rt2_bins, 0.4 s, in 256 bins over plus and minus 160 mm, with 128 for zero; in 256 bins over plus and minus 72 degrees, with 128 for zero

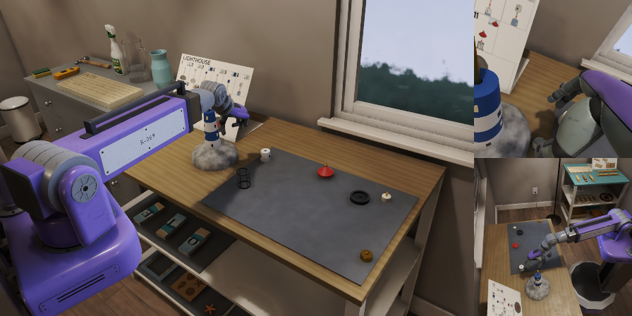R 631 268 953, -2 29 -96, 100 8 0, 56, tips 15 12 122, 24 83 124, 6 83 123, -8 31 78, -18 32 70. Camera 23 -703 1565, 45 71 -54, 81 -58 -9

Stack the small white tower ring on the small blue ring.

0 175 90 94 110 127 124 99 128 128 128 128 128 128 128 128 128 128 128 128 128 128 128
